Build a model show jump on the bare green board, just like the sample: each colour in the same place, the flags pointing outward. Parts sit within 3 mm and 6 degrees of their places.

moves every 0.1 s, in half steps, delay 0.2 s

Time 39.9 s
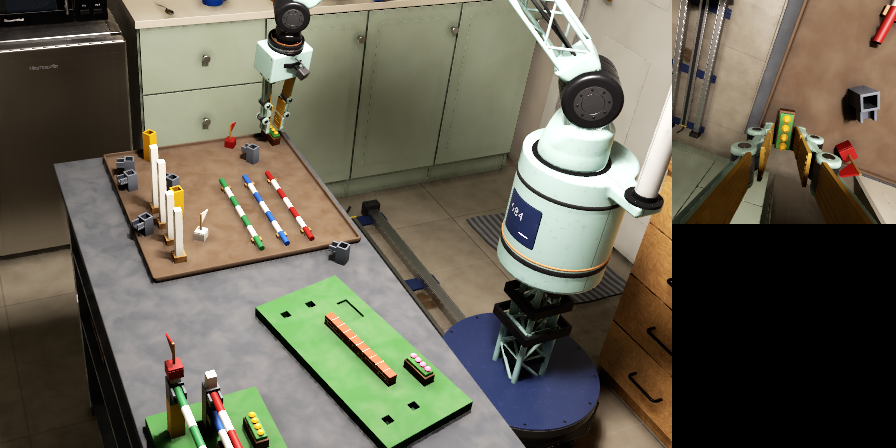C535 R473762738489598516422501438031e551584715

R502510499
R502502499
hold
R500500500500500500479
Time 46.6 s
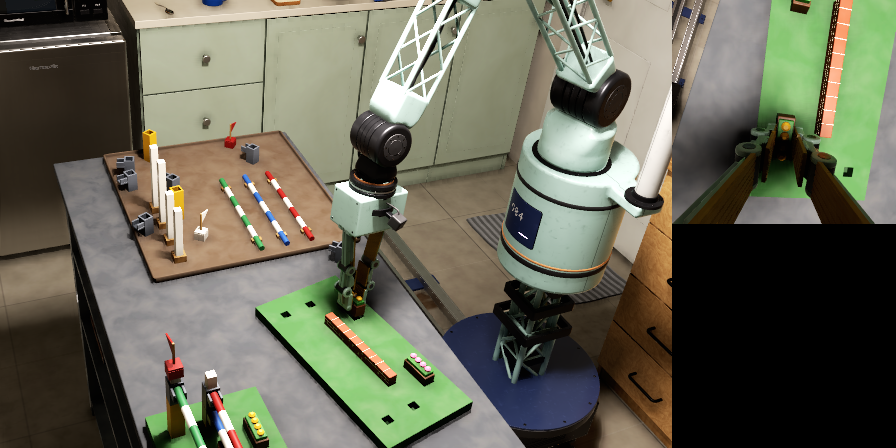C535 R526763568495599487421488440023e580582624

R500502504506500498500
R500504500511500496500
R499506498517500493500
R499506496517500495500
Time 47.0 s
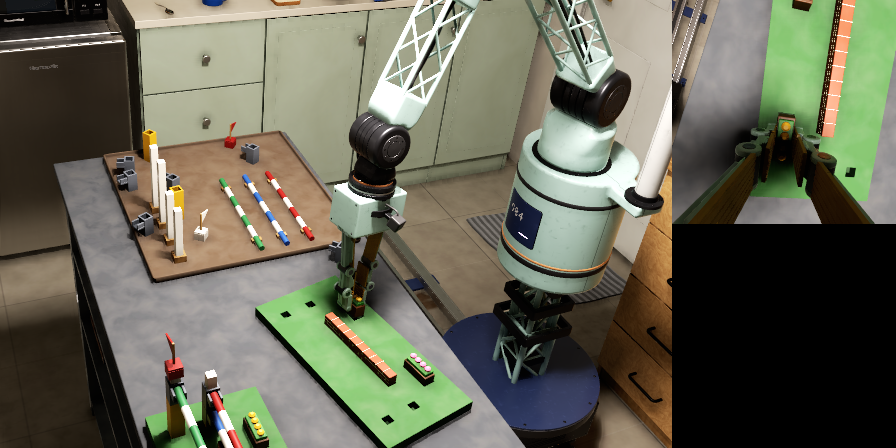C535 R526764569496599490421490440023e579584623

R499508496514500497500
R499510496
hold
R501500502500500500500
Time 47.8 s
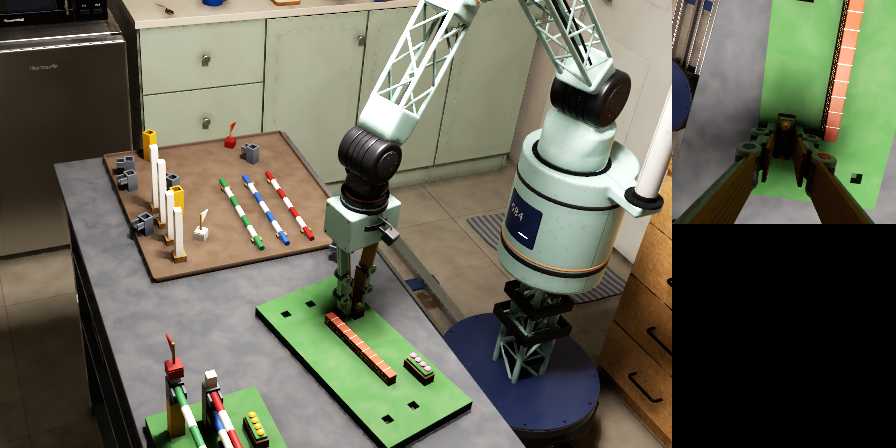C535 R525765568500600501420501439023e578588618

hold
R499500498498500501514
R499500498498500501507
R498500501
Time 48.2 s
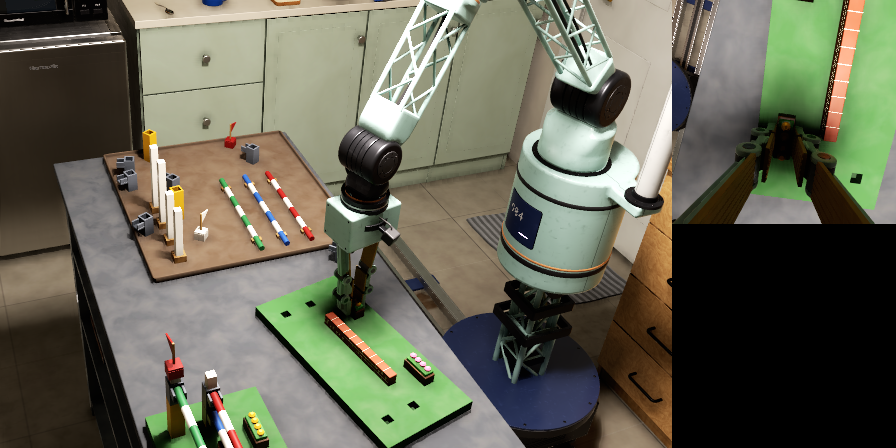C535 R525765568500600501420501439023e578588618

hold
R500496500
R500484500
R500470500
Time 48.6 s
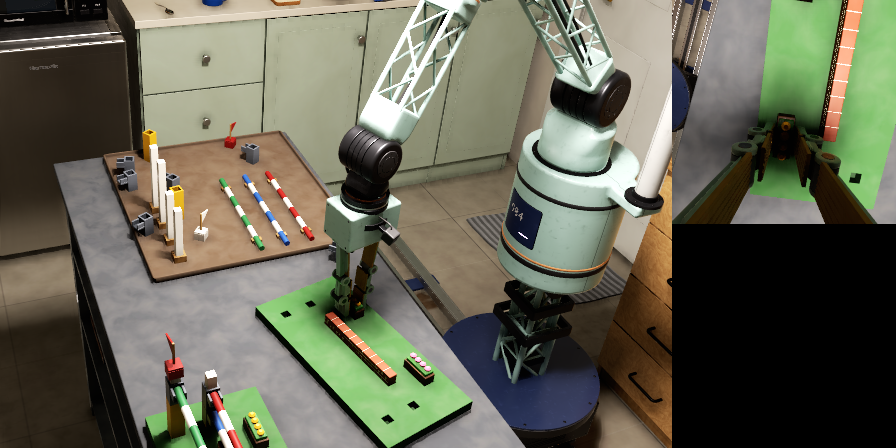C535 R525765568500600500420500439030e578588618

R500458500
R500456500
R496462501
R487470505502500499503
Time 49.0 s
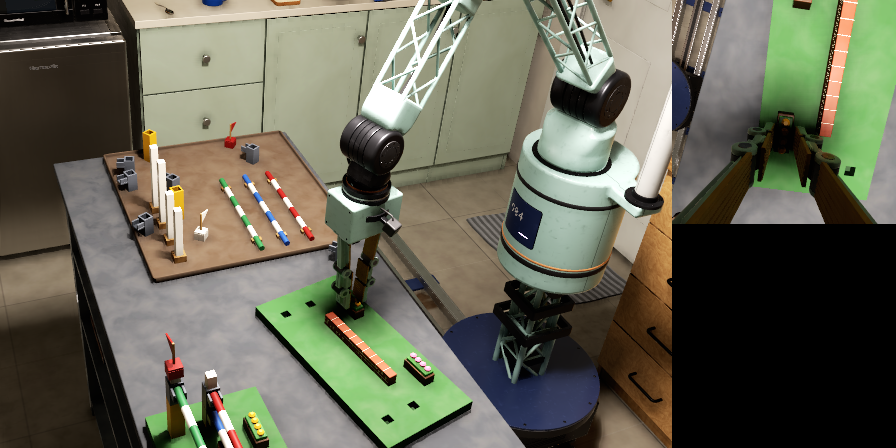C535 R525759568499600500420500439030e580584620

R470476512
R451476517499502498500
R432474525499506498500
R418474531500506500500
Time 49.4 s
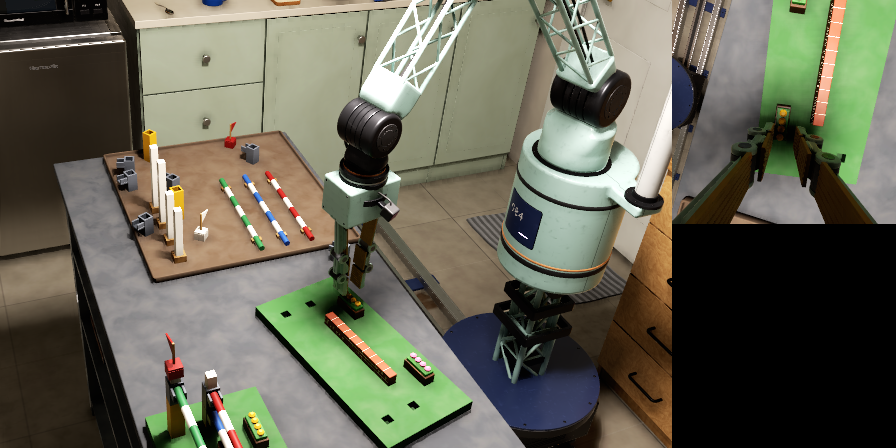C535 R522752569499600501420500439033e582582624

R410476534500506500500
R406478535501508502500
R405480536501508502500
R406480535501508502500
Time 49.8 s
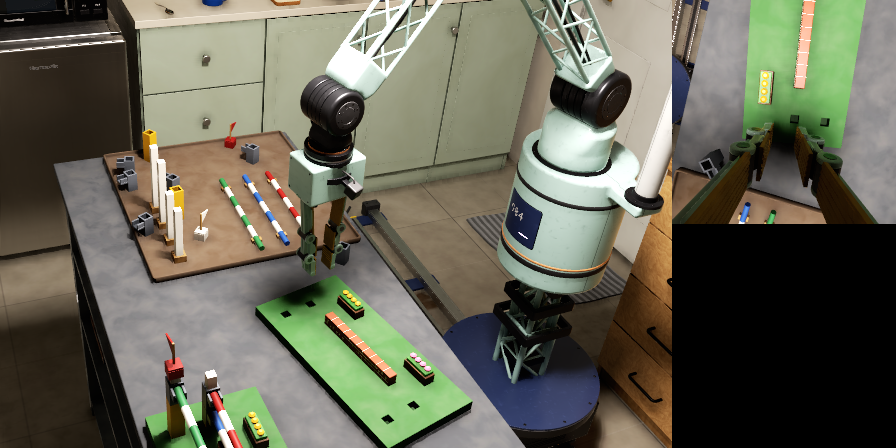C535 R502746577501600500417501444033e571584631

R405480536501508502500
R405482536501508504500
R405482536500508504500
R406482535500508504500
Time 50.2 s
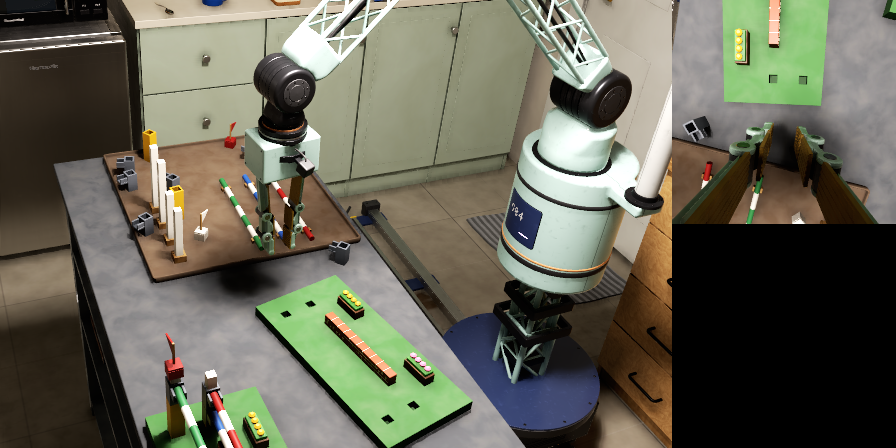C535 R484741584502600500415502448033e563588635

R405482536501506504500
R404484534501506504500
R406484533500508504500
R410484534499508503500
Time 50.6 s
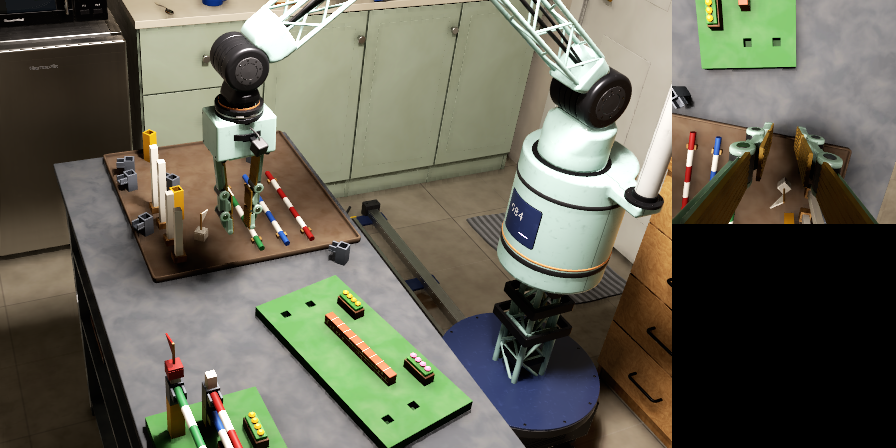C535 R463737592502600500412501453033e553595640

R421486529499506503500
R430490524501504504500
R445490520
R457492515500502504500
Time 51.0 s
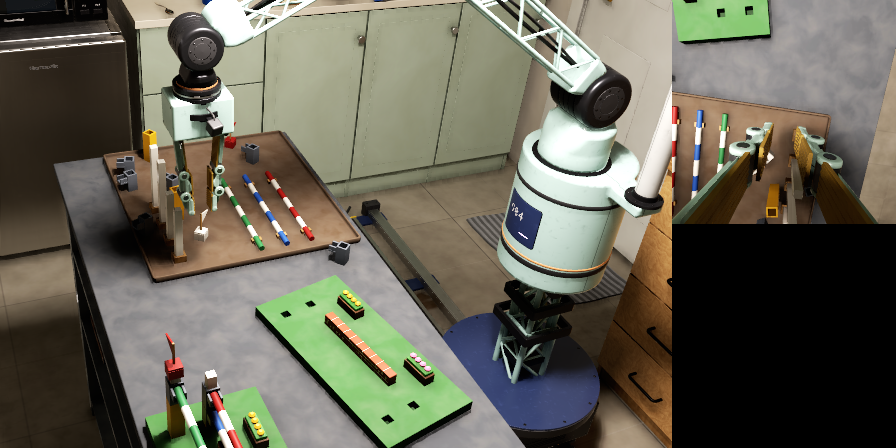C535 R444733599502600500409502458033e542605645

R470496510
R481498506
R492500501
hold
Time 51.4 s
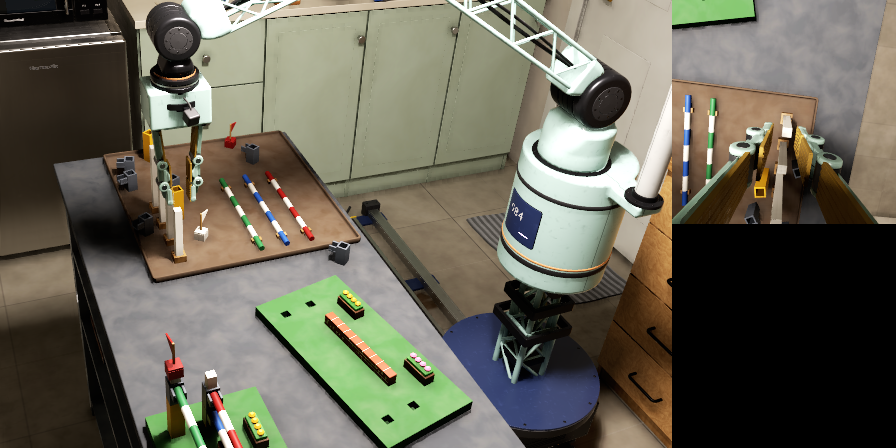C535 R434731603501600500409501459033e537611647

hold
hold
R500512500500500500497
R500528500500498500507
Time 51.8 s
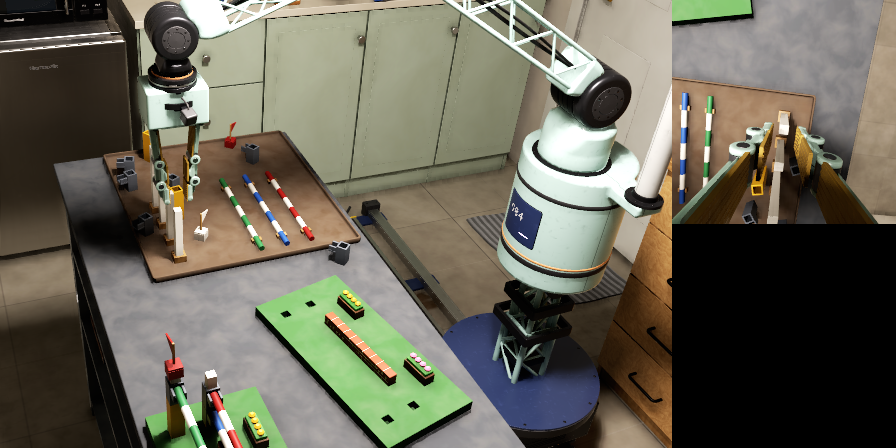C535 R433731603500600500409500459033e537611647

R499546498
R502554499
R500552500
R500544500
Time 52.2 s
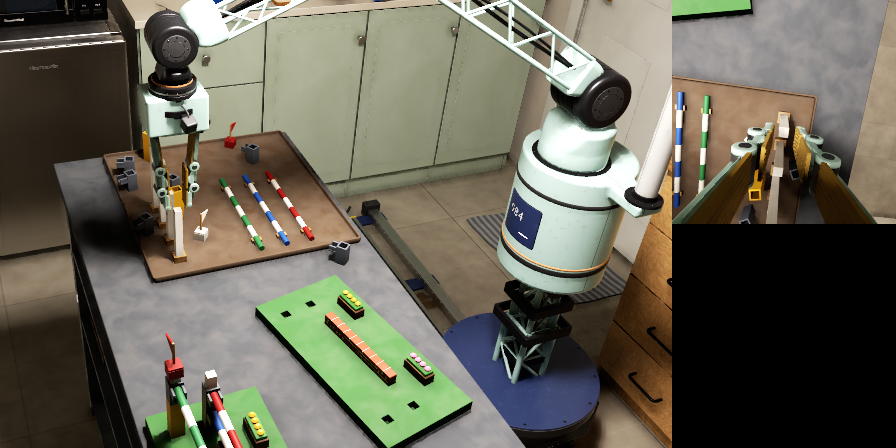C535 R433737603501600500409501458030e535614646

R500532500
R500524500
R500512500
R500504500
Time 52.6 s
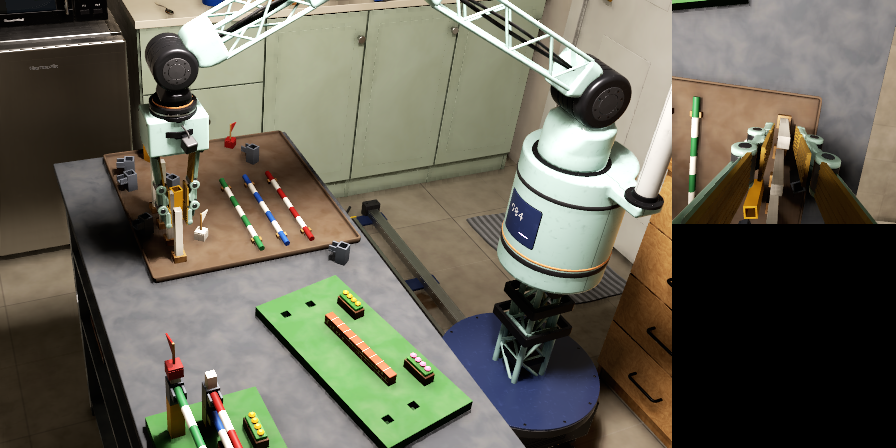C535 R433747603501600500409501458030e533617645

hold
R500500500500500500478
hold
hold
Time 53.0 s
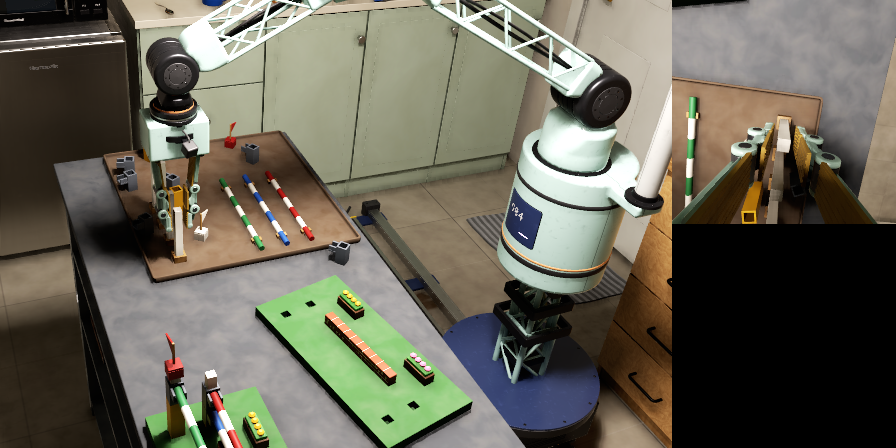C535 R433748603500600500409500458030e533618645

hold
hold
hold
hold
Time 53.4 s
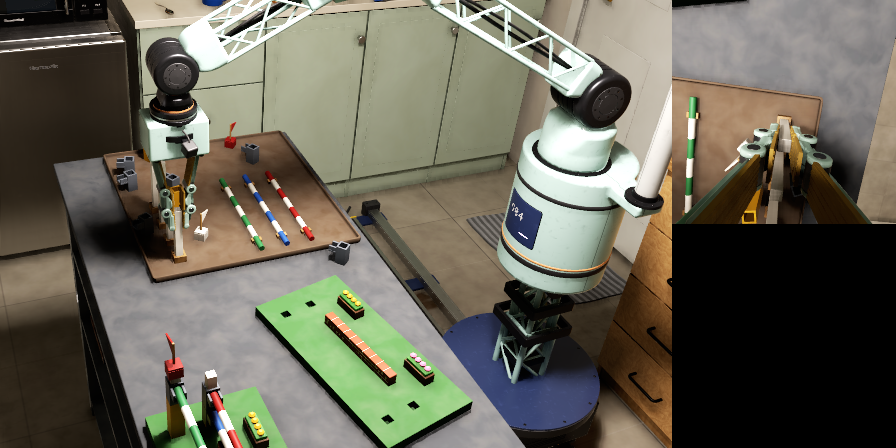C535 R433748603500600500409500458015e533618645

hold
R500488500
R500474500
R500460500
R502454499
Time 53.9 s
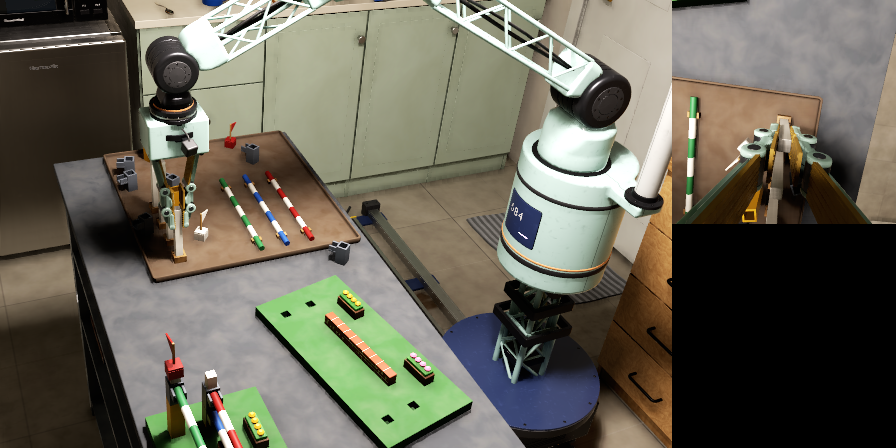C535 R433747603500600500409500458015e533617645

R507444497
R513440490
R529444475502498499500
R548452459
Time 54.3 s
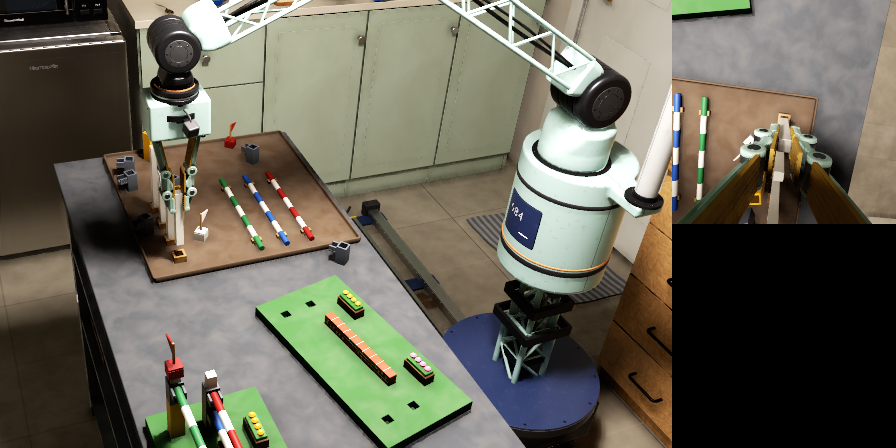C535 R434734602500600499409500458015e537611646

R566460445502496499500
R575470440
R581480438499496498500
R582486435499494496500
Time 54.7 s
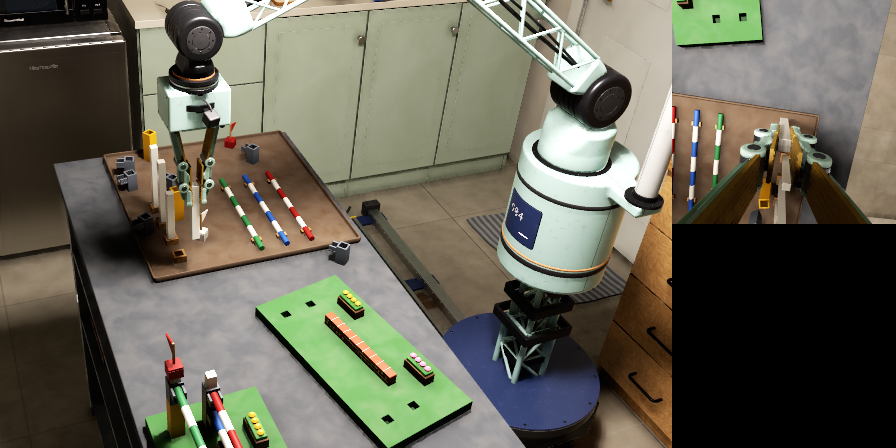C535 R445726593499600500410499456015e545603643

R582490435
R582494435500496496500
R582496435501494497500
R582498435
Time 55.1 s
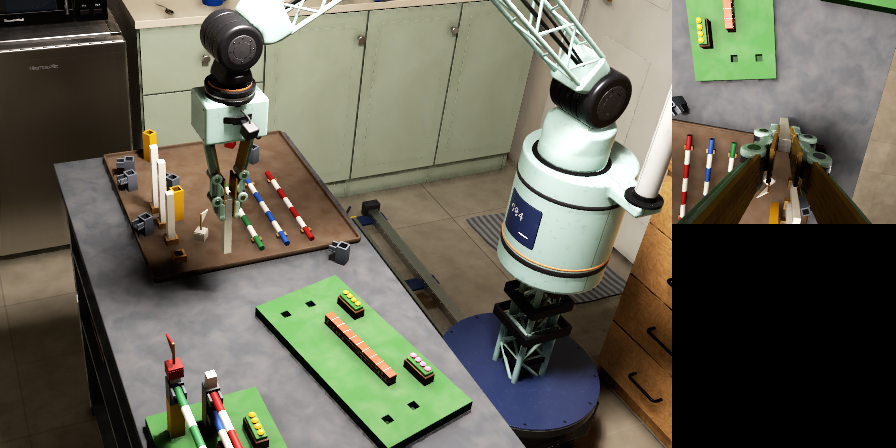C535 R463723579499600500411499454015e556595636

R582500435499496498500
R582500435499494496500
R582504435
R581506433499496496500
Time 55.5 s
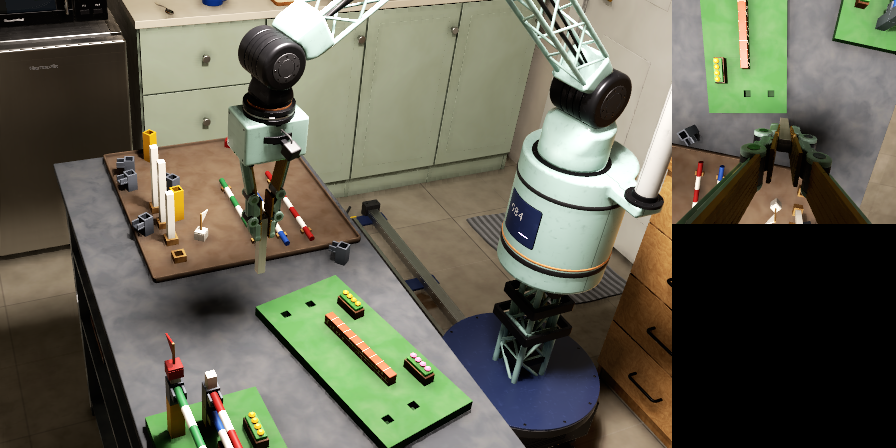C535 R482723564499600501413499450015e567589629

R582504435499494498500
R582504435
R582508435499496498500
R582510435499494496500
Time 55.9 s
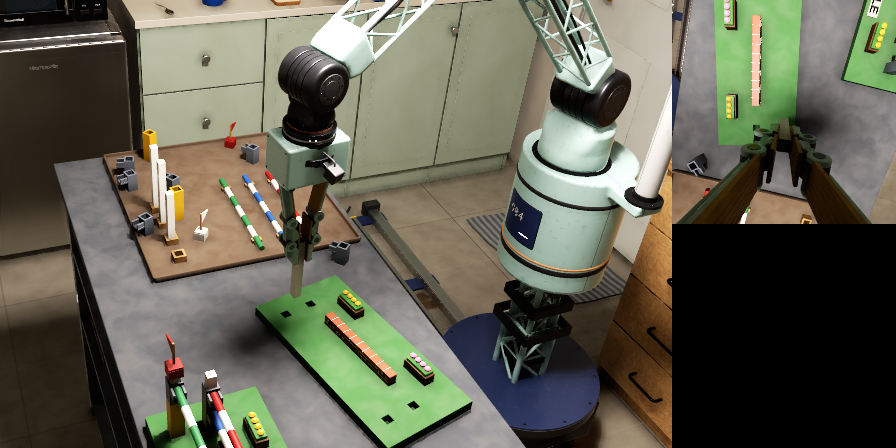C535 R500724549499600501415500447015e576587621

R582508435
R582508435497496497500
R582512435497494499500
R580514436
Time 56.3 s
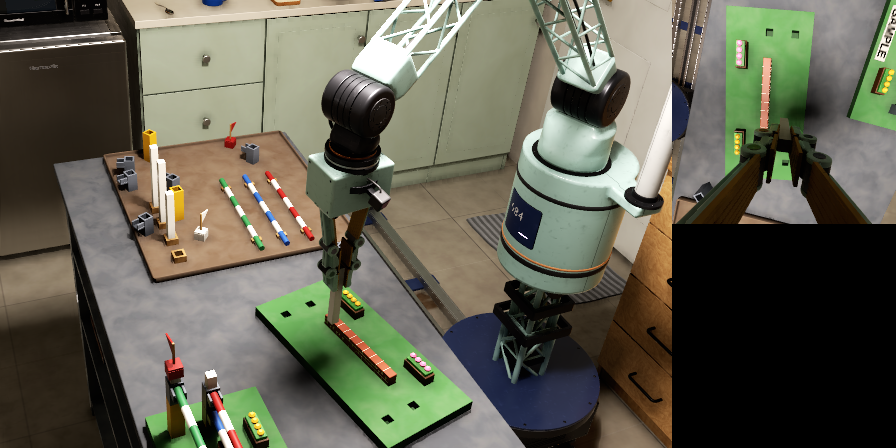C535 R518726535500600501417500445015e586586614

R582514435499496498500
R580516436499494498500
R577518439
R570522444497496497500
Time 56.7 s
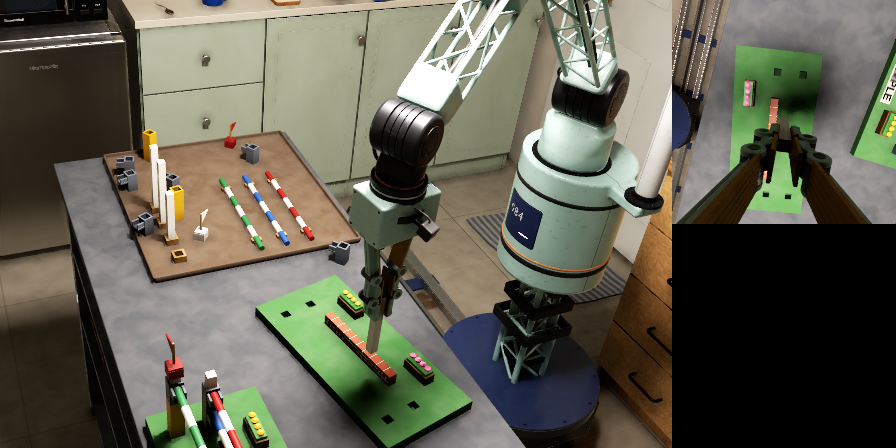C535 R536729520499600501419500441015e594587605

R561524452
R547528462
R531530475
R514532488
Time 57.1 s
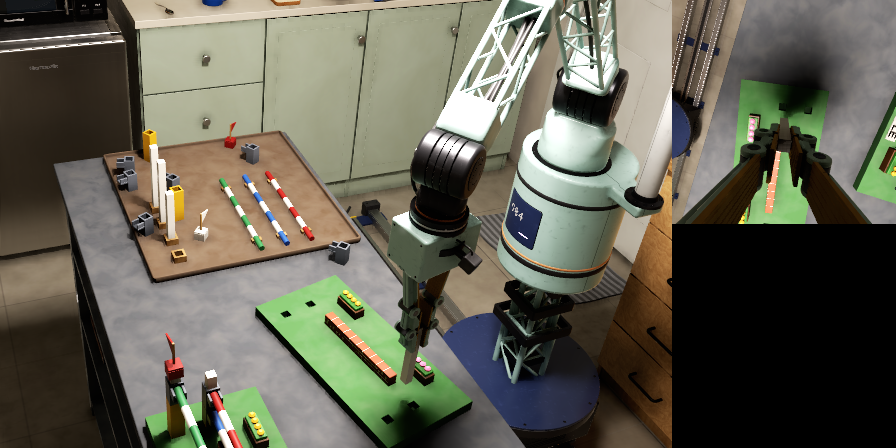C535 R550734508500600501420500440015e601590597

R505526496
R502520499
R500510500500500500500
hold
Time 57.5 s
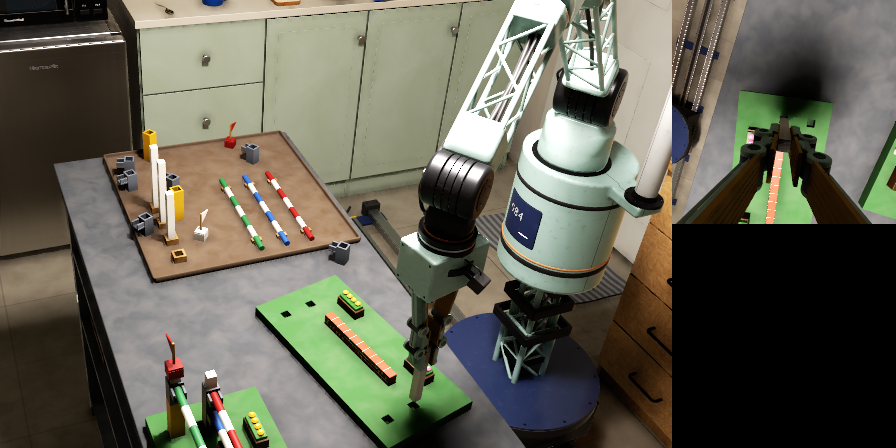C535 R553740506500600500420500440015e602593593

hold
hold
R501504502
R501508502
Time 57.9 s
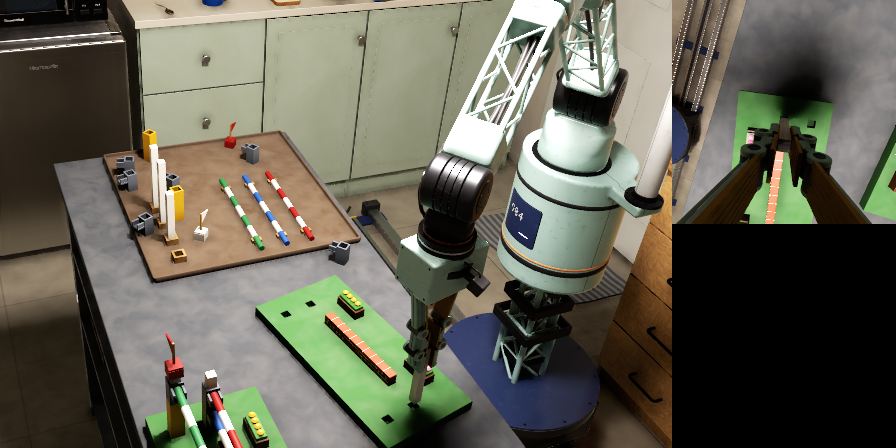C535 R553741506500600500420500440015e602593593

R501510502
R500510500
R500510500
R500510500
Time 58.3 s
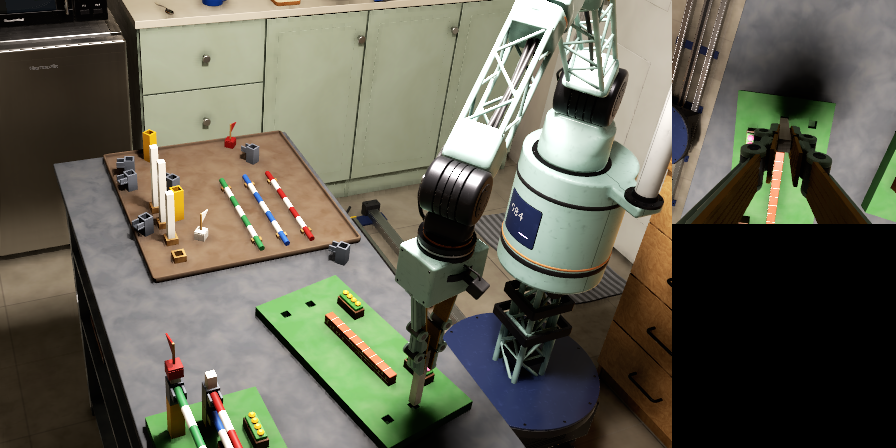C535 R554743506500600500420500440015e602594593

R500510500
R500510500
R500510500
R500510500
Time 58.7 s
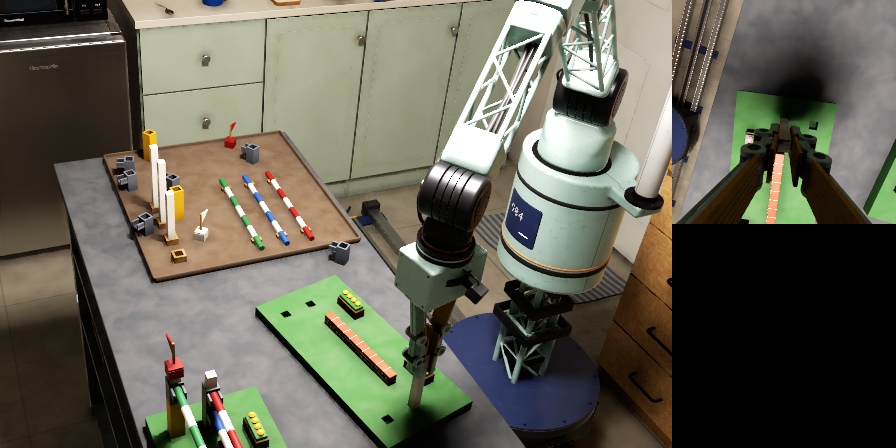C535 R553745506500600500420500440015e601595592

R500510500
R500512500
R500512500
R500510500
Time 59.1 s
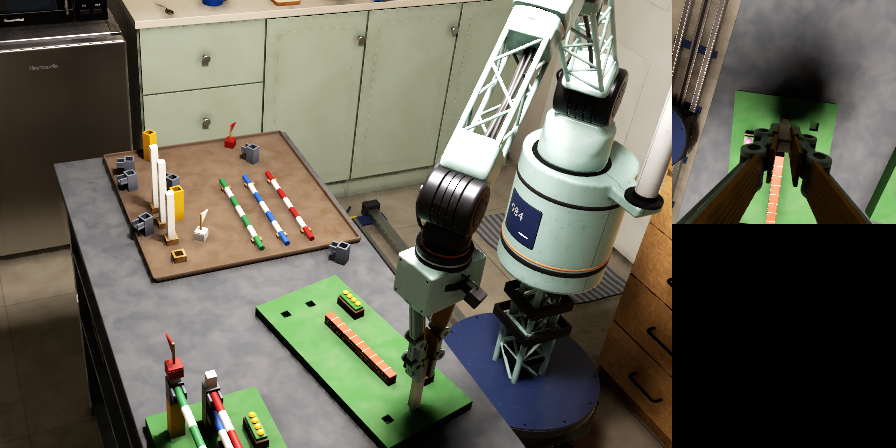C535 R553747506500600500420500440015e601596591

hold
R500500500
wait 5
R500500500500500500514
R500500500500500500510
hold
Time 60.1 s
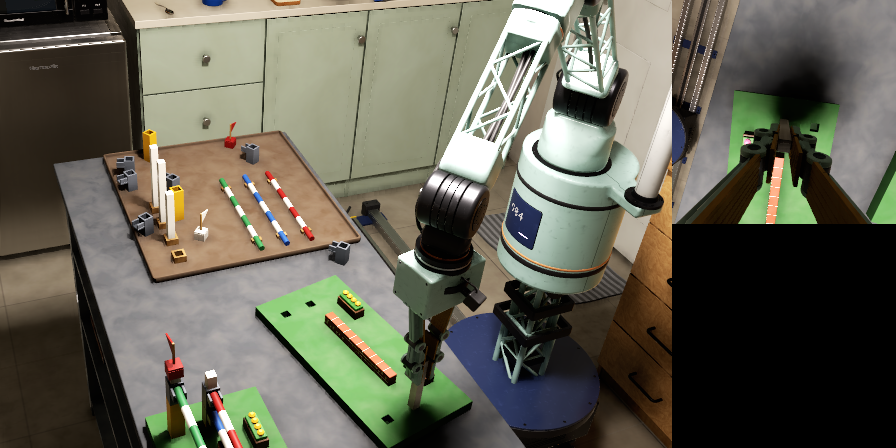C535 R553748506500600500420500440015e601596590

hold
hold
hold
R500492500
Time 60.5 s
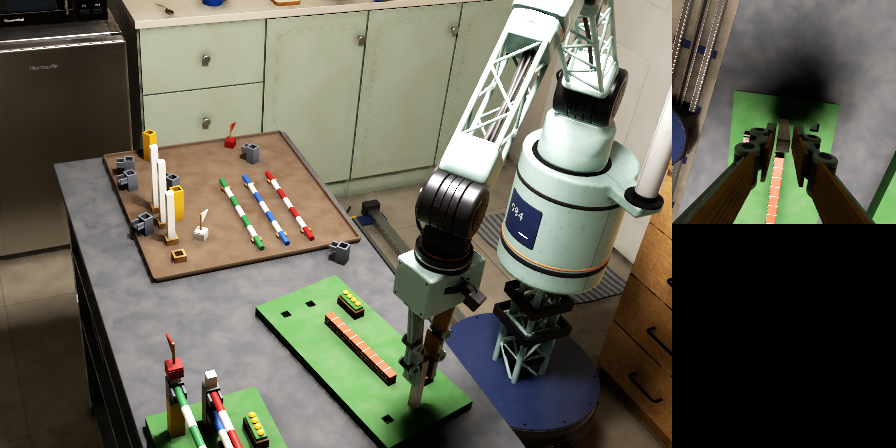C535 R553748506500600500420500440025e601596590

R501478502
R501462502
R500450500
R499448498
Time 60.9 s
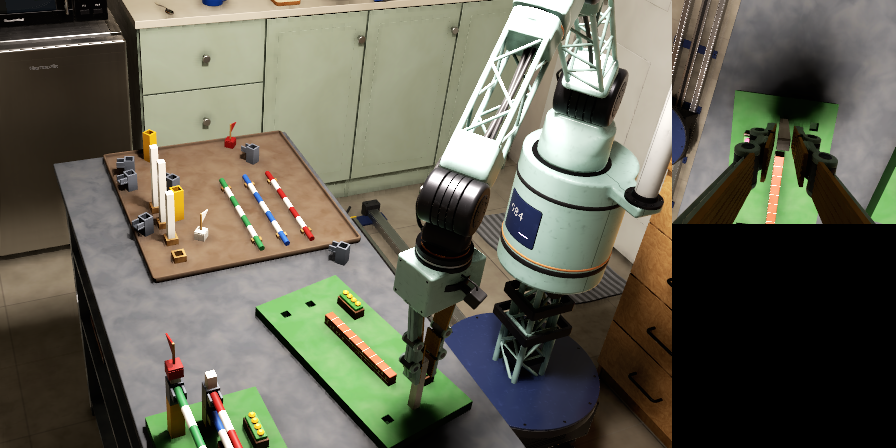C535 R553746506500600500420500440025e601595591

R500460500
R495472504
R484480513
R468484528500500500505
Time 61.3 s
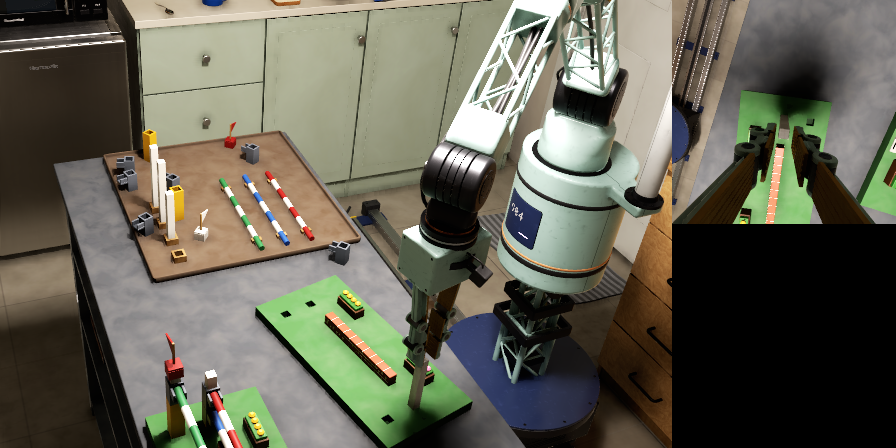C535 R553736506500600500420500440025e603591595

R452490541
R438492555500502500500
R426492562500504500500
R422492568502504499500
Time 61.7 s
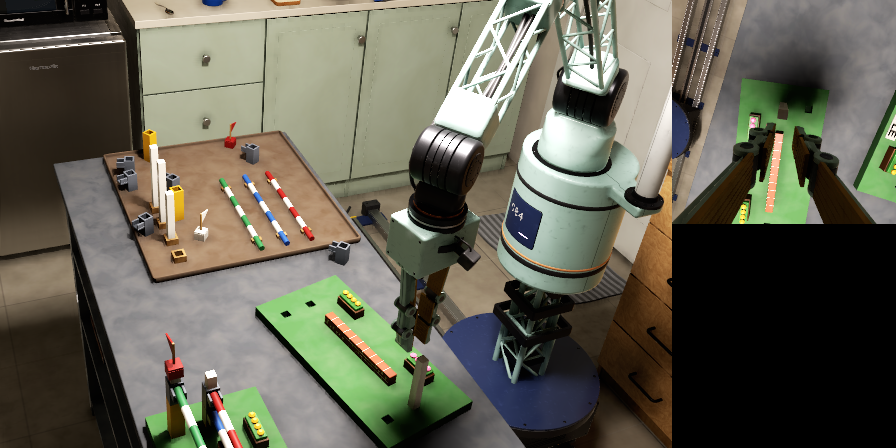C535 R547732512500600500420500440030e600588599

R421496571502504499500
R421498571503504501500
R419498571501506502500
R420498569501506502500
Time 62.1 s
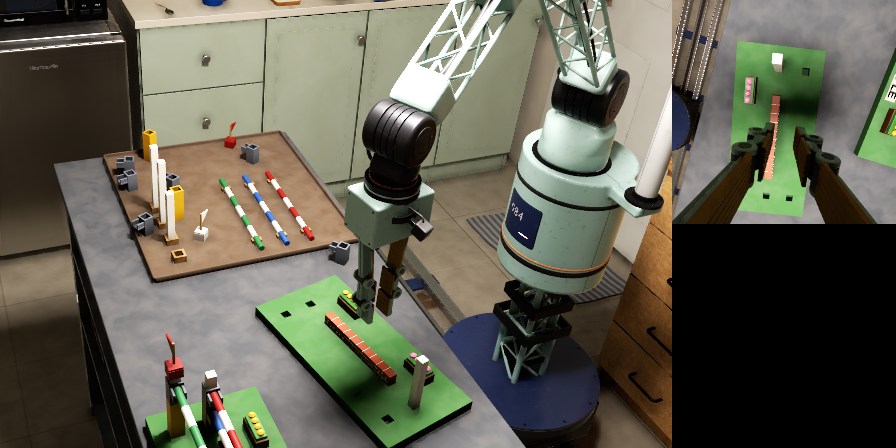C535 R530731526501600499419500442030e592586608

R420500569503504501500
R420500569503504501500
R418500569503506501500
R421500571501506504500
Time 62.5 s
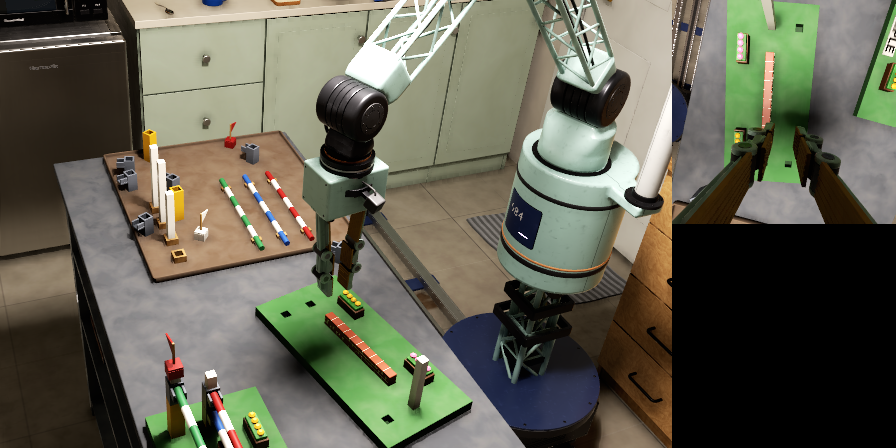C535 R513730542501600499417500445030e582586616

R420500569501504504500
R420500569501504504500
R418500569501506502500
R422502570
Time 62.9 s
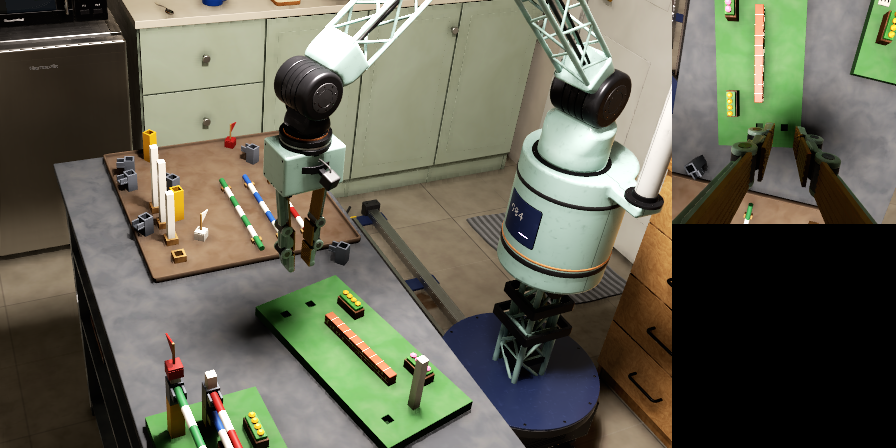C535 R495731558501600499415500448030e573588624

R421502571503504501500
R420502569503506503500
R420500569501506504500
R421500571
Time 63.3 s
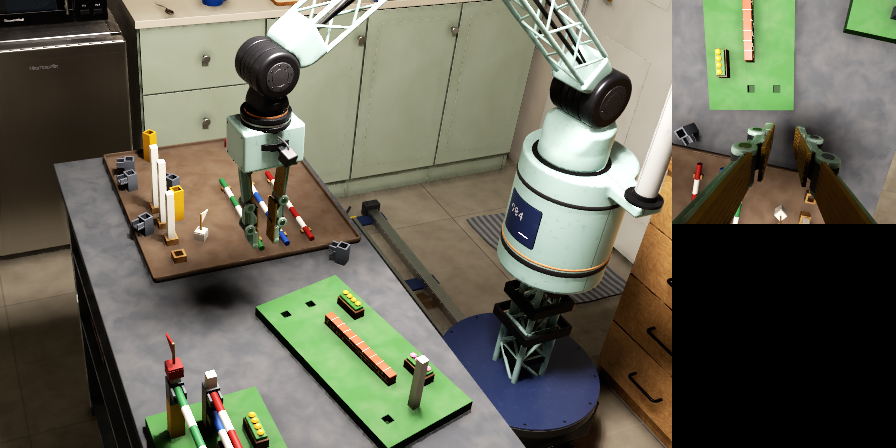C535 R477731573502600499413501451030e563591632

R420504569501504502500
R420504569501506502500
R420500569501506504500
R420502569501504504500
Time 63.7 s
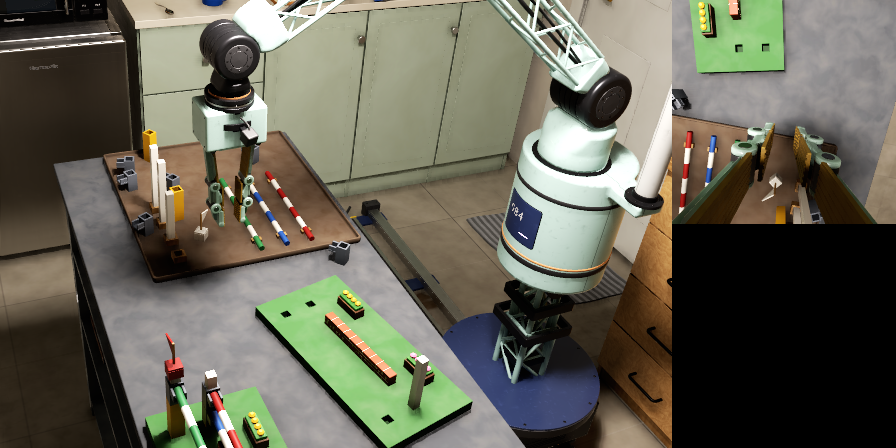C535 R457731591502600499411501455030e550598642

R421502566501504504500
R428502563501504502500
R434502556
R444502548501502504500
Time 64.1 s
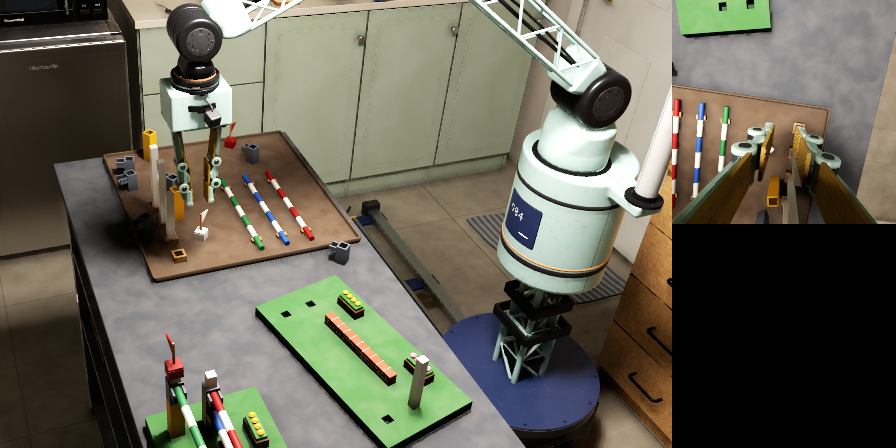C535 R440731606501600499409501458030e540606649

R457502537
R468500528
R477502518
R488500509
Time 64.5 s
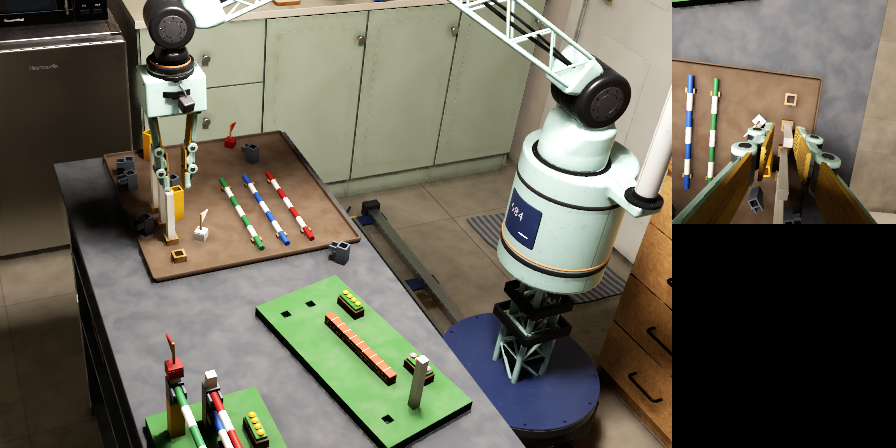C535 R429731616501600499409501459030e534612654

R497500503
hold
hold
R500512500
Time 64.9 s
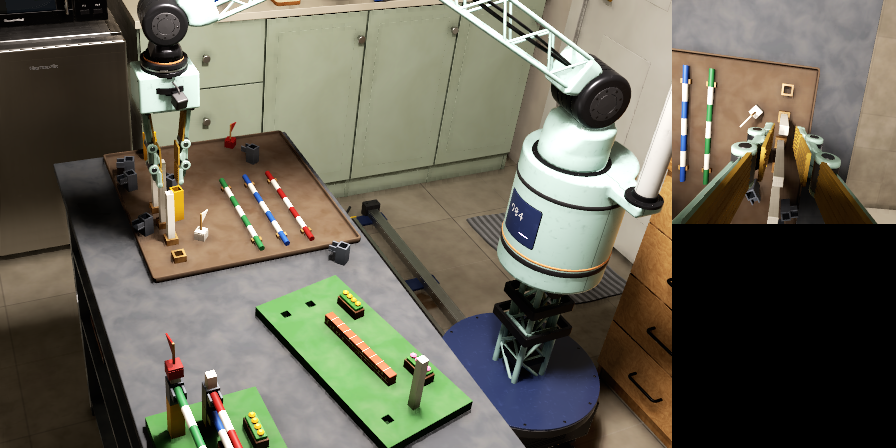C535 R426731618500600500409500459030e533612655

R500528500
R498546501500498500500
R500554500
R500552500
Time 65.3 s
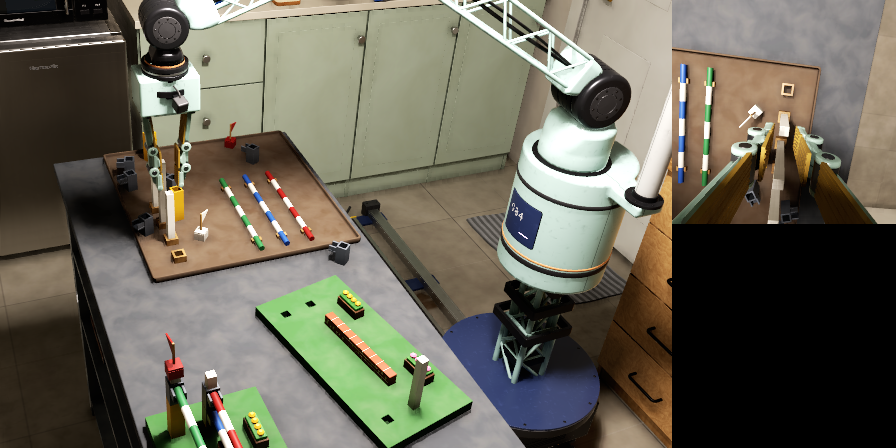C535 R426734618500600500409500459030e533613654

R500544500
R500532500
R500524500
R500512500
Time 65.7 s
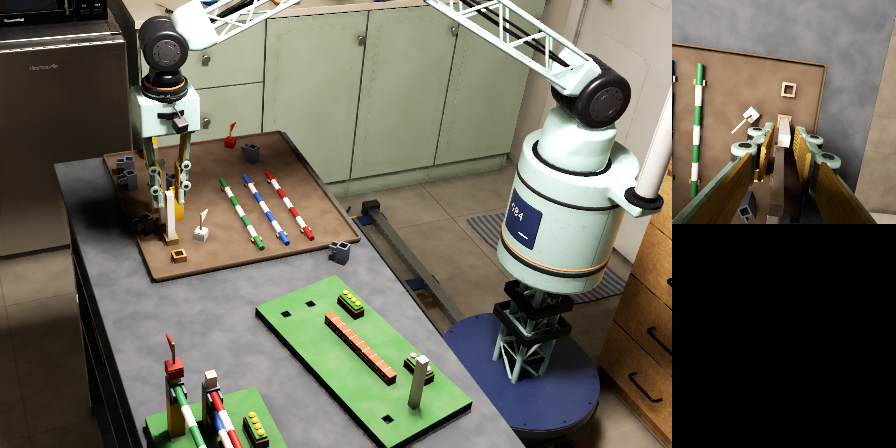C535 R426746618500600500409500458030e530618653

hold
R500500500
R500500500500500500478
R500500500
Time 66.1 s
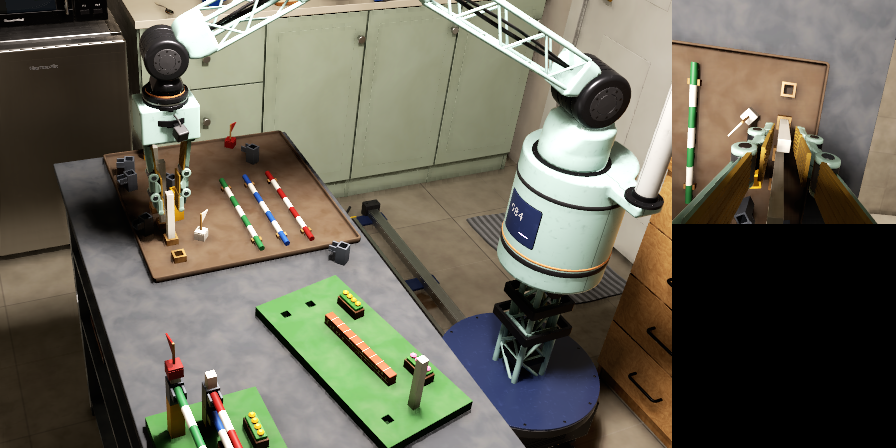C535 R426749618500600500409500458030e529619653

hold
hold
hold
hold
hold
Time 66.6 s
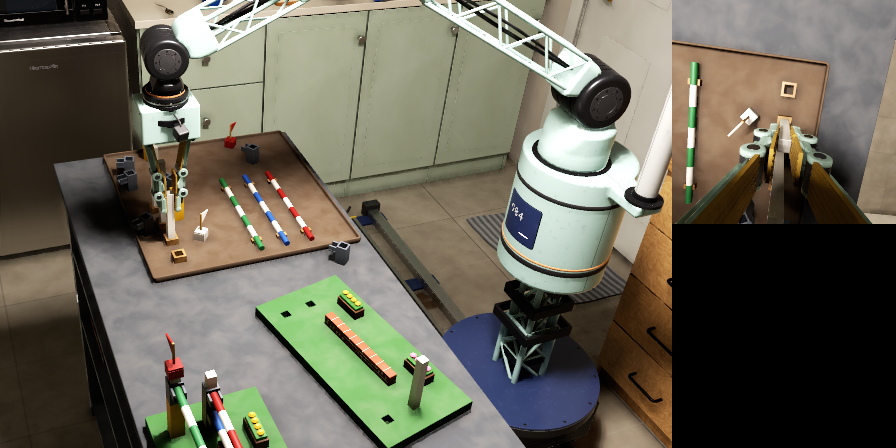C535 R426749618500600500409500458015e529619653

hold
R500488500
R500472500
R500458500
R502452499
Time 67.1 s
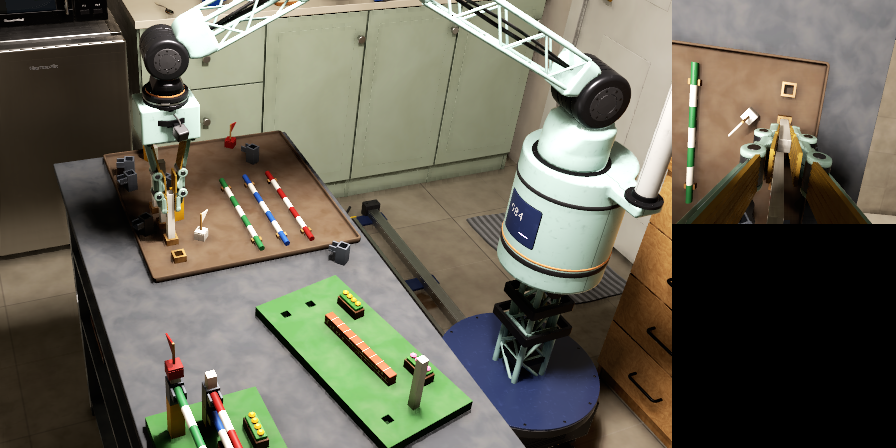C535 R426748618500600500409500458015e530618653

R507448495
R515448490
R539458478502498499500
R561466463502494499500
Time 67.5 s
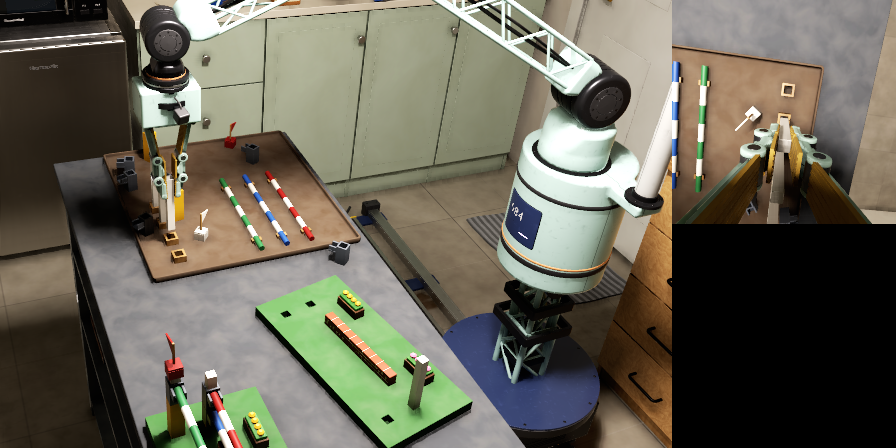C535 R427737617500600500409500458015e532614654

R579470451502492499500
R591478446501492497500
R594488443500492496500
R594492443499494496500
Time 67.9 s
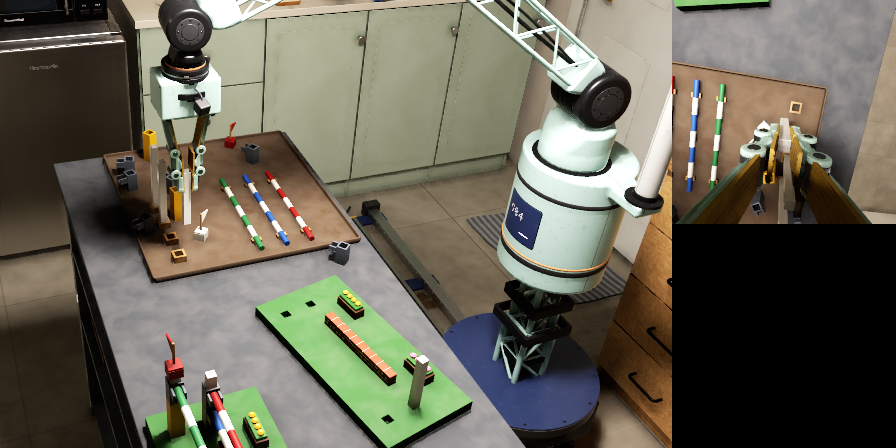C535 R439729610499600500411499455015e542602651

R594496443499494496500
R594498445500492496500
R594500443500492496500
R594504443500492496500
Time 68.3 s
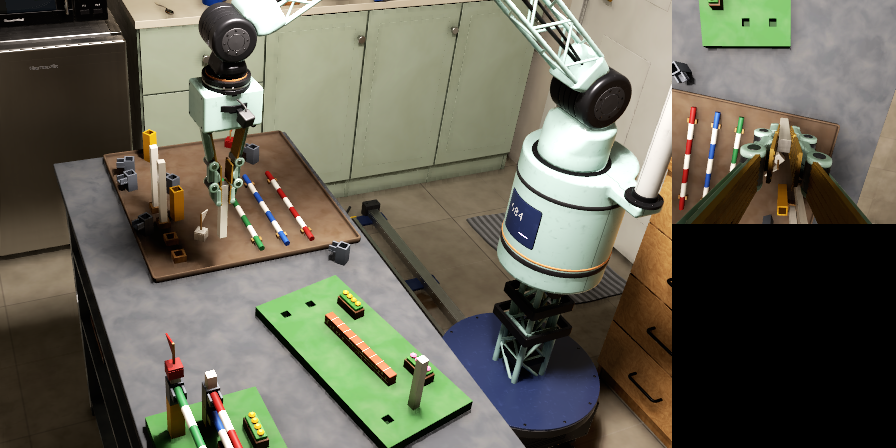C535 R462727596498600500414498450015e559589643

R594504443499492496500
R592508444499492496500
R590512445499492496500
R587518448500492496500
